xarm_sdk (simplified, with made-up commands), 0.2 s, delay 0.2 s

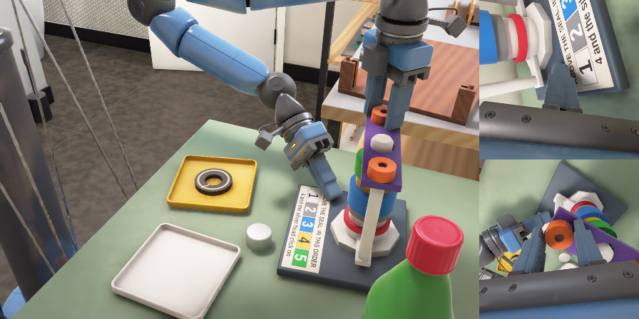R 679 -23 1053, 0 0 -100, 66 -75 0, 40. L 618 -17 876, 61 -58 -55, -40 38 -84, 0. Base. Camera 644 -693 1418, -23 78 -58, 96 28 -1
right.set_servo_cartesian([678.9, -23.3, 1053.0, -180.0, 0.0, 41.5])
right.set_gripper_position(362)
left.set_servo_cartesian([617.7, -16.9, 875.9, -123.1, 0.0, -133.4])
left.set_gripper_position(0)
base.move(0.0, 0.0, 0.0)

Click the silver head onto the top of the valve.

right.set_servo_cartesian([678.9, -22.3, 1073.7, -179.9, 0.1, 41.5])
right.set_gripper_position(515)
left.set_servo_cartesian([617.2, -16.2, 866.7, -124.2, -0.1, -133.4])
base.move(-0.2, 0.0, 0.0)
